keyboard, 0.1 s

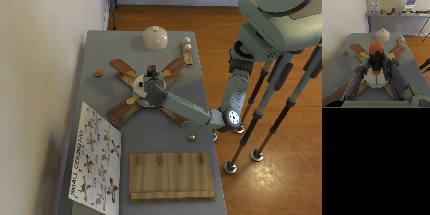R 3 999 950, -9 48 87, 99 0 10, 32. Base. Camera 2042, 4 79 61, 100 -5 0

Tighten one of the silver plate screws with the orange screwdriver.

> r1 k3 l1 x3
